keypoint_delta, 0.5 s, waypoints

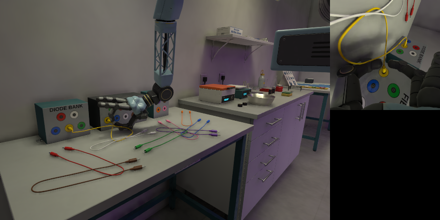R -235 279 879, -82 52 -23, -41 -82 -39, 13, tips 0 -19 158, 30 125 157, 0 17 160, -30 125 157. Camera 330, 0 24 97, 100 -2 0

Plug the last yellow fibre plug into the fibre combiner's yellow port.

R500500500495490495505510505t500507500i500501500m500491500r500500500
